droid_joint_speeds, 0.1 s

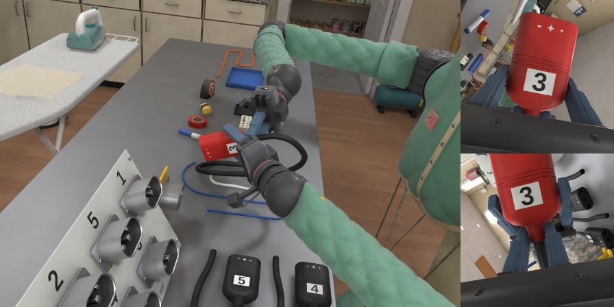R joints 89 37 -87 127 -136 34 154, 655 142 209, 40 85 -35, -36 -21 -91, 21. L joints 65 67 -70 127 -36 4 50, 695 137 194, 47 -88 3, 36 22 91, 69. Torso joints 538. Camera 768 971 652, -7 -86 -50, -100 3 9

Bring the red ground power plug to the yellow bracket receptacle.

[0.00, 0.00, 0.00, 0.00, 0.00, 0.00, 0.00, 0.59, 0.01, 0.00, -0.01, 0.00, 0.00, 0.00, 0.00, 0.46, 0.000]
